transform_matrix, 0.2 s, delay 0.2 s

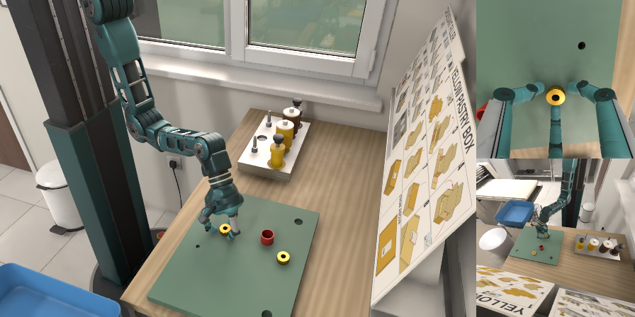R 456 -122 36, 0 0 -100, -83 56 0, 44, tips 0 -30 152, 26 15 152, -26 15 153. Base. Camera 793 -720 810, -35 71 -61, 90 44 -1
matrix: -0.564 -0.826 -0.002 0.456 -0.826 0.564 0.001 -0.122 0.001 0.003 -1.000 0.036; gripper: 0.044; thumb: 0.000 -0.030 0.152; index: 0.026 0.015 0.152; middle: -0.026 0.015 0.153
base: 0.000 0.000 0.000

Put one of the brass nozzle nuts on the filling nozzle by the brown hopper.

matrix: -0.557 -0.831 -0.002 0.456 -0.831 0.557 0.001 -0.122 0.000 0.003 -1.000 0.036; gripper: 0.033; thumb: 0.000 -0.025 0.152; index: 0.021 0.012 0.152; middle: -0.020 0.011 0.153
